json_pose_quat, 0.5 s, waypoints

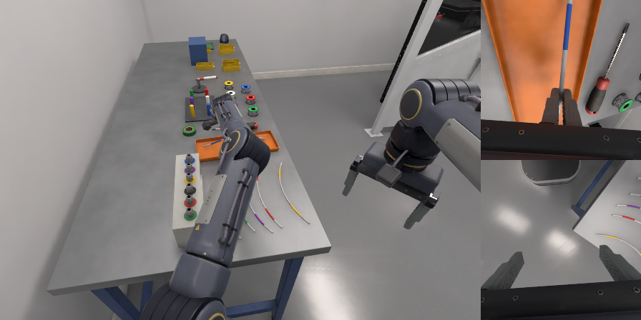R 442 53 279, 0 0 -100, 0 100 0, 110. L 640 611 60, 44 17 -88, 55 73 41, 5. Camera 36 57 675, 55 49 -67, 66 -75 0
{"right": {"position": [0.442, 0.053, 0.279], "rotation": [0.001, 0.001, -1.000, 0.001], "gripper": 0.110}, "left": {"position": [0.640, 0.611, 0.060], "rotation": [0.182, 0.330, 0.913, 0.157], "gripper": 0.005}}

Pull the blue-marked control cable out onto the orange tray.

{"right": {"position": [0.442, 0.053, 0.278], "rotation": [0.000, 0.001, -1.000, 0.000]}, "left": {"position": [0.624, 0.589, 0.031], "rotation": [0.181, 0.330, 0.913, 0.157], "gripper": 0.000}}
